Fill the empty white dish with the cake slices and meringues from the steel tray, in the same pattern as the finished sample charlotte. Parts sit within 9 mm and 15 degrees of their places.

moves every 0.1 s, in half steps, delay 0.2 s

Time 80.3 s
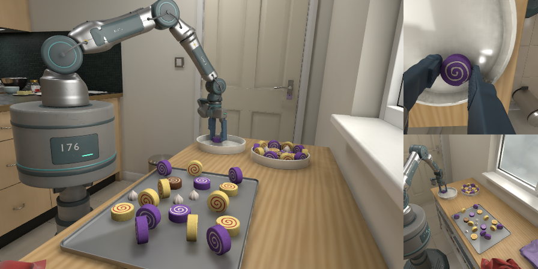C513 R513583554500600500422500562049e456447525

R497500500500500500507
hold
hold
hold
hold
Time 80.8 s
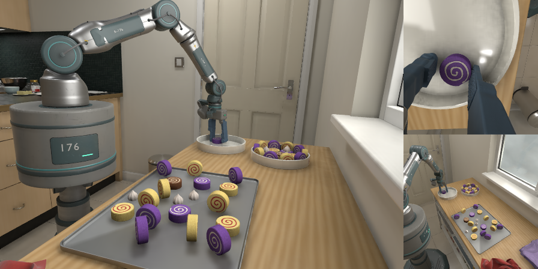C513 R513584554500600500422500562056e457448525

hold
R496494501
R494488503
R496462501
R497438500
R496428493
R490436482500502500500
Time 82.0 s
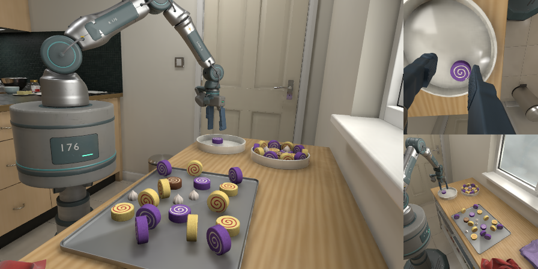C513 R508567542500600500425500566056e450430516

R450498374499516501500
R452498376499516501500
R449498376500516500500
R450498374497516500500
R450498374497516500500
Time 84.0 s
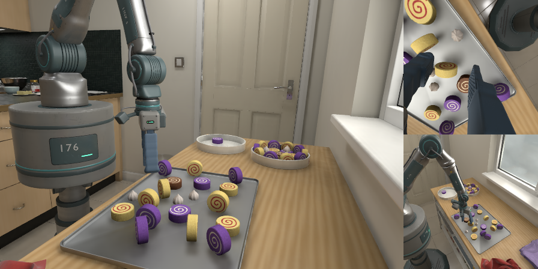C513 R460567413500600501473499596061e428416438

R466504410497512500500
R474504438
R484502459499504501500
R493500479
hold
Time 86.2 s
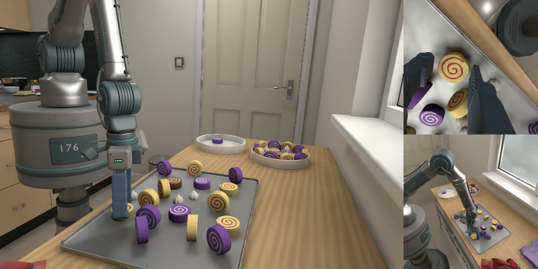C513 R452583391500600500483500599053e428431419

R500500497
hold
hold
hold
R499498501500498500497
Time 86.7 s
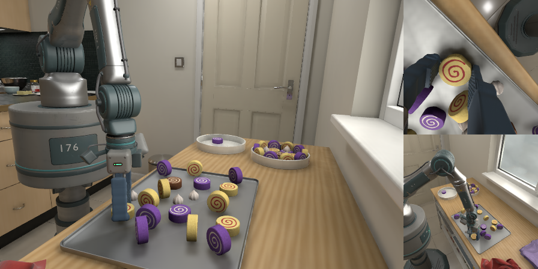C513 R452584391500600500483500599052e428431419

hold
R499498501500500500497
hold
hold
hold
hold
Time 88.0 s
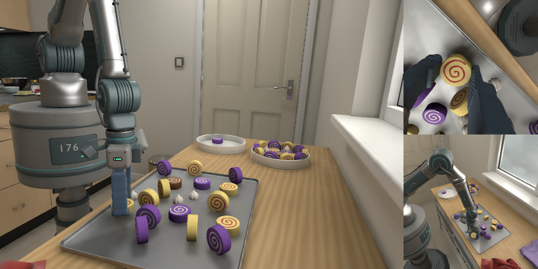C513 R452578391500600500483500598049e425426422

R501448510
R506472520
R513492541
R521496564
R531498596
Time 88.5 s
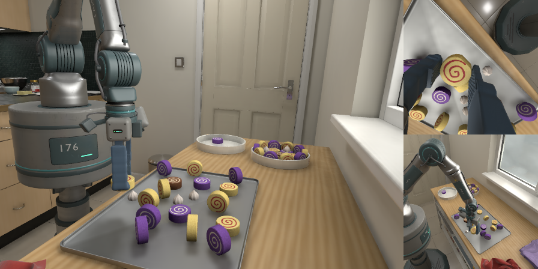C513 R453566393500600500483500599049e422418429

R540498619500498500500
R544498631
R546498633
R544498631501498499500
R544498631
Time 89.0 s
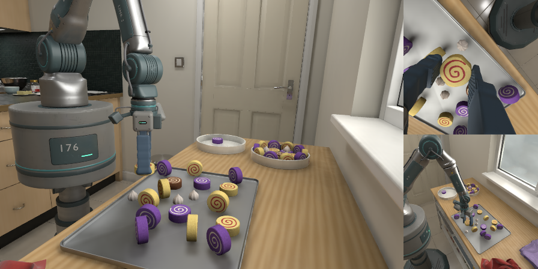C513 R462566421500600499482501598049e431414445

R544498631
R544498631
R544498631503498500500
R544498631
R544498631
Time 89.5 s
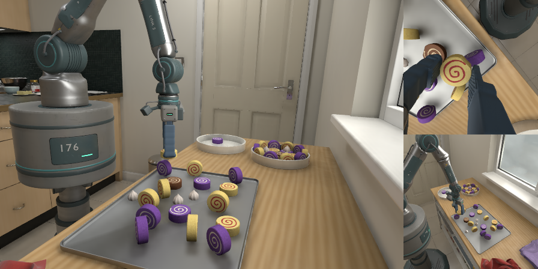C513 R474566454500600499481501598049e439414467

R544498631
R544498631503498497500
R546496633
R544496631503498500500
R544498631
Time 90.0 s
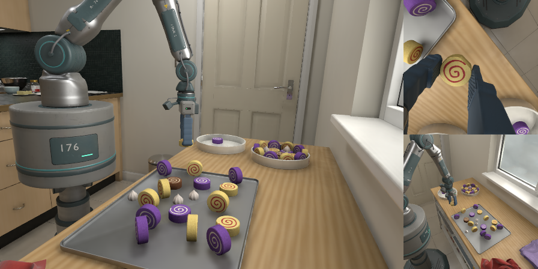C513 R485566488500600499480501598049e444416488

R546498633
R546500633
R544508631504498499500
R544518629
R540522613501498499500
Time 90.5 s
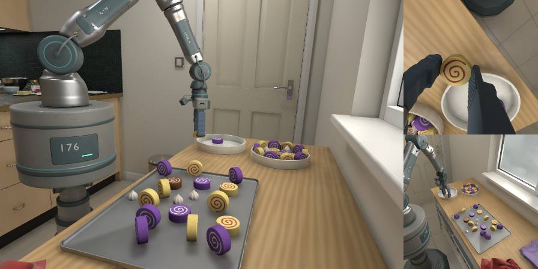C513 R497567522499600499479501598049e447424507

R531522593
R521516566
R513510541
R506504520
hold
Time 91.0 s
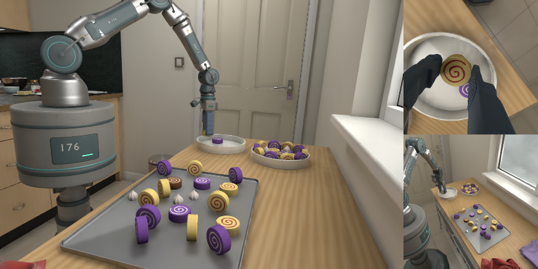C513 R505572546500600499478501598049e451434520

R500498500
hold
hold
hold
hold
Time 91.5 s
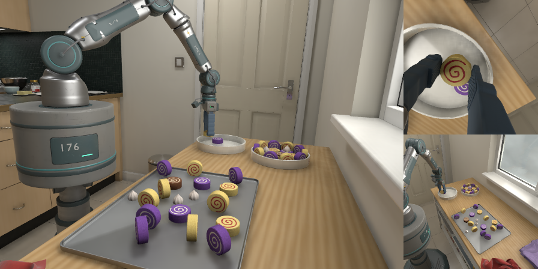C513 R506573547500600500478500598049e451435520

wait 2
R499510499
R499524499
R499536499
R499536499500500500500
R499530501
R500520503
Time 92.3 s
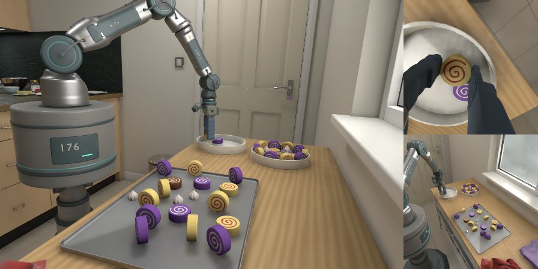C513 R506580547500600500478500597049e454439521

R501512504
R500506503
R500502503
R500500503500500500507
hold
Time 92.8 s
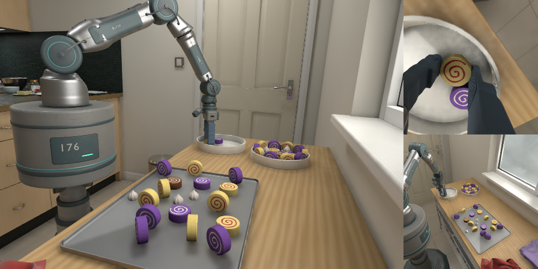C513 R506584547499600500478500598049e455442522

hold
hold
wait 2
R497494500
R497488503
R497462503
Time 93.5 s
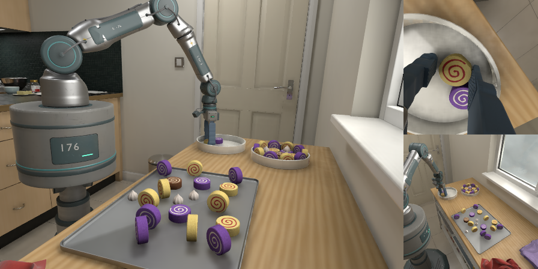C513 R506584548499600500478500598056e455443522

R496438501
R496428493500498500500
R491436483500496500500
R486452463500492500500
R482470442500488500500
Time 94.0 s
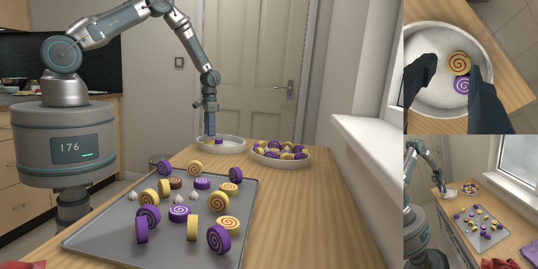C513 R506571546500600500477500597056e450433519

R473486414500482500500
R466494393499478501505
R462496383499476501500
R462498380500476500500
R462498380500476500500
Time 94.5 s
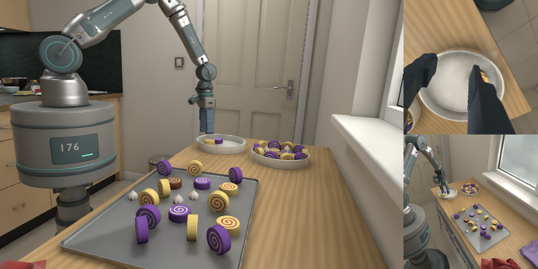C513 R499567524499600500461500592058e447424506

R462498380497476500500
R462498383497476500500
R460498381499476501500
R462498380499476501500
R462498380497476500500
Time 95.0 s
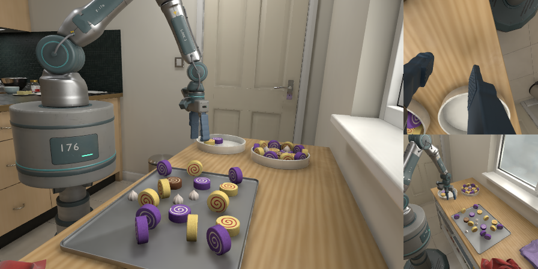C513 R490567493499600501442499581061e446418488

R463498381497476500500
R463496381497476500500
R462498380499478501500
R462498380499478501500
R462502380497476500500
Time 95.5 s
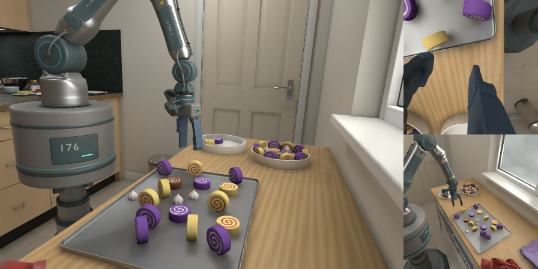C513 R481567462499600501426499567061e442415469

R462504383497476500500
R466506398497480500500
R473506417497484500500
R480504441497488500500
R489502460499492501500
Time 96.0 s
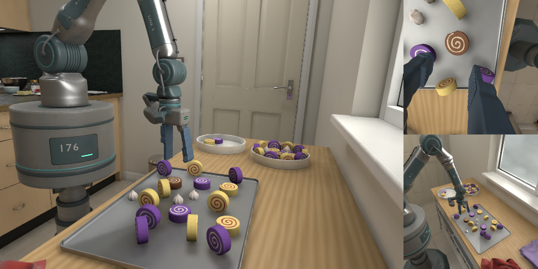C513 R473568435500600501415499552061e437417451

R494498480
hold
R497498500499500499500
hold
hold
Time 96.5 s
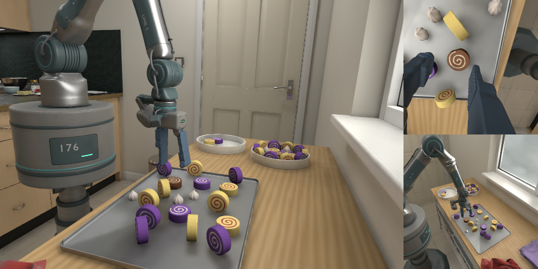C513 R471569429499600501413499549061e437417448

R499518501
R499538501
R499556501
R499556501
R499544501
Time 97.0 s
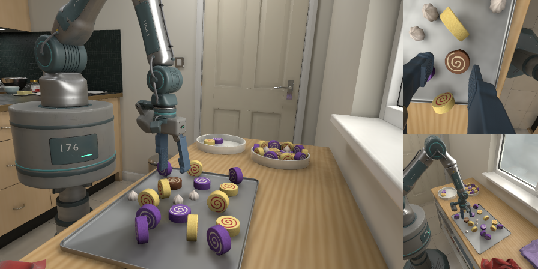C513 R472576429499600500413499549061e441422446

R500526500500500500491
R501514499
R501508499
R501502499
R501498499
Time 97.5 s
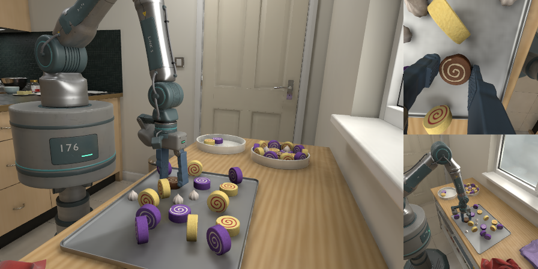C513 R472584429499600501413499549052e446429443

hold
hold
hold
R497498500499500499497
hold
hold
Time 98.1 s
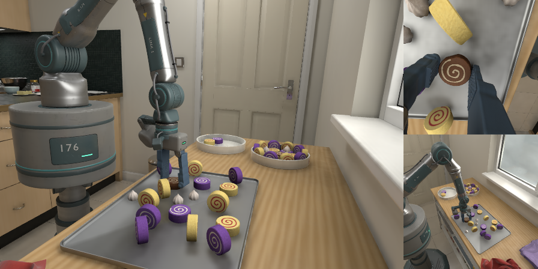C513 R472584429499600500413499549052e446429443

hold
hold
hold
hold
R499488501
R499478501
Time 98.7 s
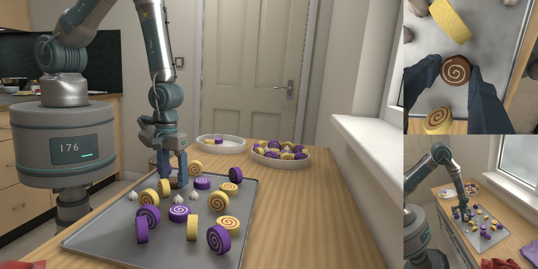C513 R472584429499600500413500549049e446429443

R497458500
R497444500
R497430500
R497430503
R501450507500502500500
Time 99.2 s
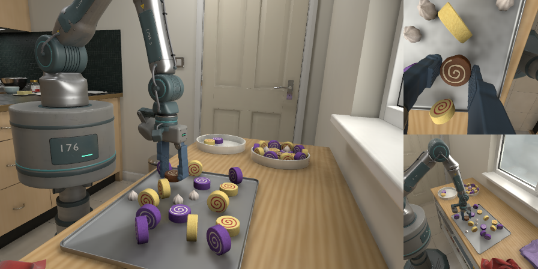C513 R473575429500600500413500549049e439421447

R506474517501508501500
R516490535501516501500
R526496557500526500500
R537498582500540500500
R548498602500550500500
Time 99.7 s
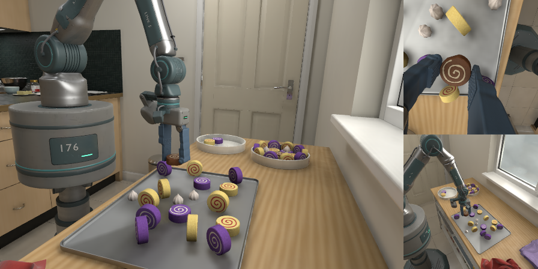C513 R475566434499600500417499556049e438416453

R553498612500552500500
R553498614501554499500
R551496613501554499500
R553496612501554499500
R554498613501554499500
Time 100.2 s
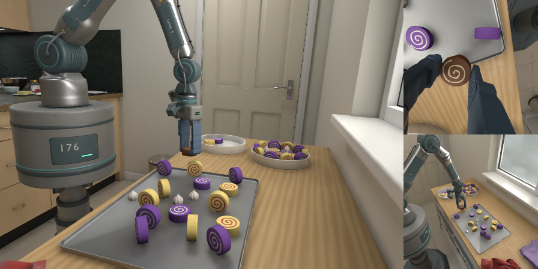C513 R488566461499600500449500586049e445418471

R554498613501556499500
R554496613501556499500
R554496613501554499500
R554496613501554499500
R551498613501554499500
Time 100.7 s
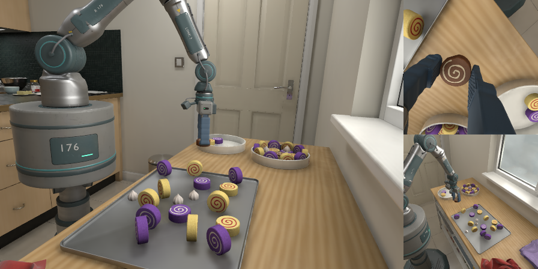C513 R502566490498600499496501600049e450423488

R553498612503554497500
R553500612501554499500
R554508613501554499500
R553520612501554499500
R544524597500546497500
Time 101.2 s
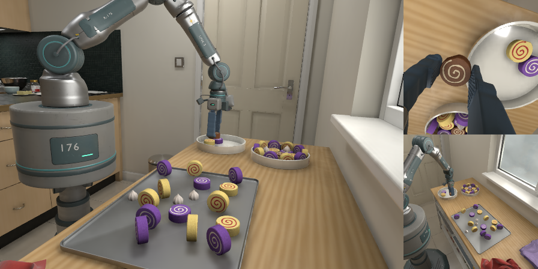C513 R516567519498600499543501590049e455433505

R536522578500538497500
R524514555503528497500
R516510535503518497500
R507502516501508499500
R501500504
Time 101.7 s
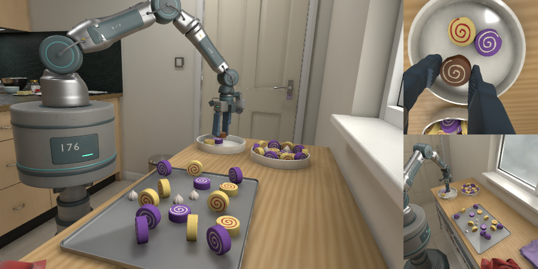C513 R525572540499600499572501570049e459444515

hold
hold
hold
R499508501
R499522501
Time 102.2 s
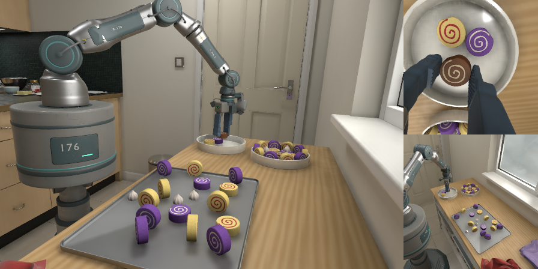C513 R526573541499600500573501568049e460445515

R497534500
R497534500
R497526500
R497520503
R493512504
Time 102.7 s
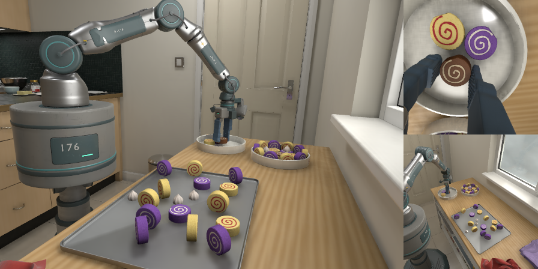C513 R526581541499600500573501568049e462450516

R493506504
R494502503
R497500503500500500507
hold
R497498500
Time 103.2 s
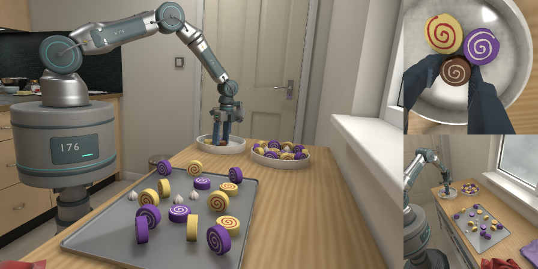C513 R526583542499600500573501568049e462452517

hold
hold
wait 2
R499494501
R500488503
R500464503
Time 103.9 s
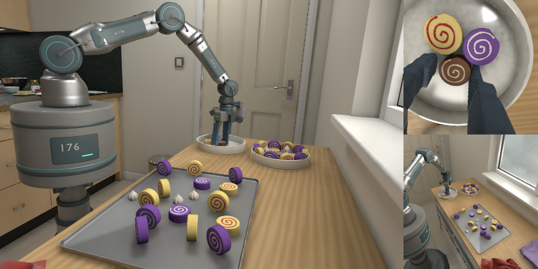C513 R526583542499600500573501568056e462452516

R497440500
R496428493
R493434482500498500500
R487452462500492500500
R481470439500488500500
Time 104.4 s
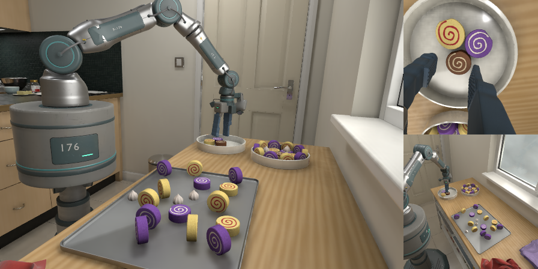C513 R526570540499600500573500569056e459443514

R472486410500484500500
R466492387500482500505
R462496377500480500500
R460498376499480501500
R460498376499480501500
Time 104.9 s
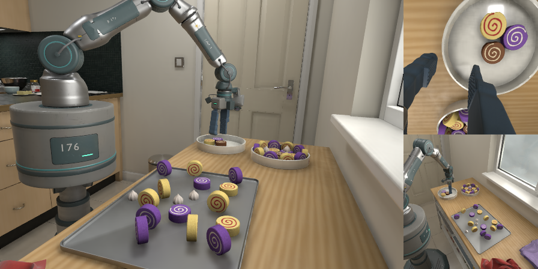C513 R519567517500600501562499578058e456432501

R463498376499478501500
R463498376497478500500
R463498376497478500500
R462496377497480500500
R463496376500480500500
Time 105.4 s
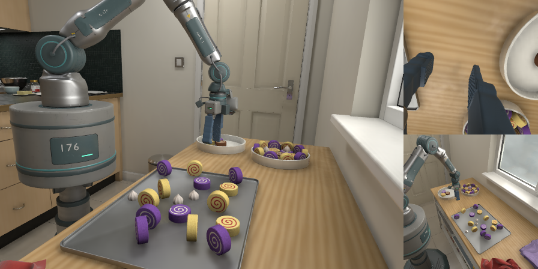C513 R510567484499600501546500589061e453425483

R462498374499480501500
R462498374497478500500
R463496376497478500500
R463496376499480501500
R462498374499480501500
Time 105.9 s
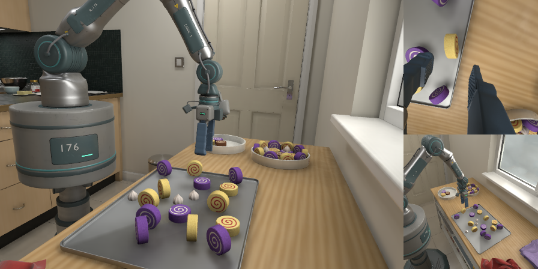C513 R501567452500600501528499596061e449423464

R462498374497478500500
R463498376497478500500
R463496376497480500500
R463500376500480500500
R463504378500480500500
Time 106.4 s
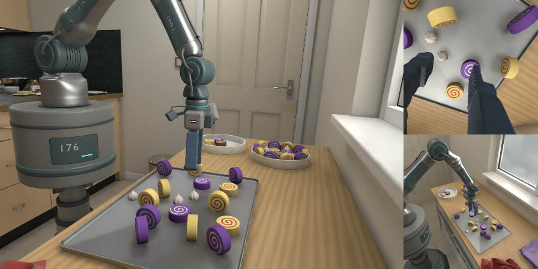C513 R492567419500600501509499600061e443425445

R469506393497482500500
R474504412497484500500
R481502439497490500500
R487500459497494500500
R493498482
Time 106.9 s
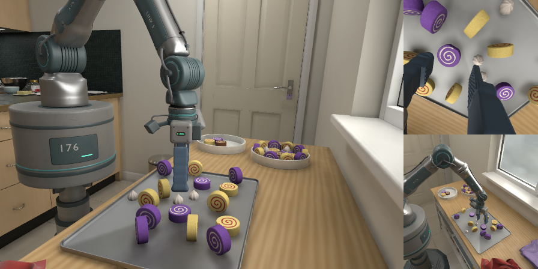C513 R485568394500600501494499600061e438429431

R496498496
hold
R499498501500500500500
hold
hold
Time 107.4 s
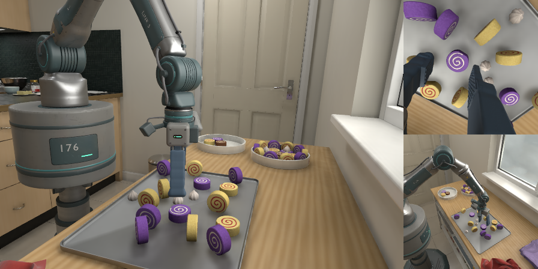C513 R485569392500600500493500600061e438430430

R497518500
R497540500
R499558499
R500558500
R497544500
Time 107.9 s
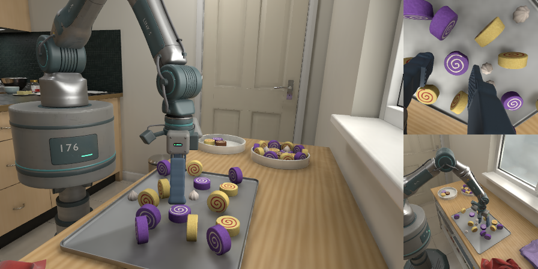C513 R485576391499600501493499600061e440435428

R499526499499500499491
R499514496
R499508496
R499502496
hold
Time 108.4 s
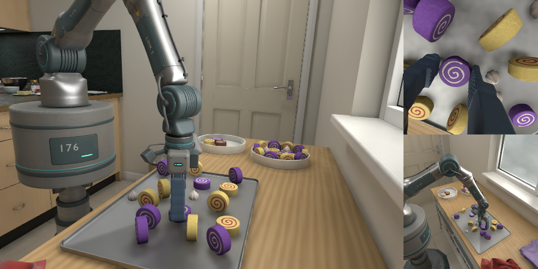C513 R485584391499600500493500600052e443441425

R497498500
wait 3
R497498500500500500497
R497498500500500500497
R497496500500500500497
R499496501
R499496501500500500497
hold
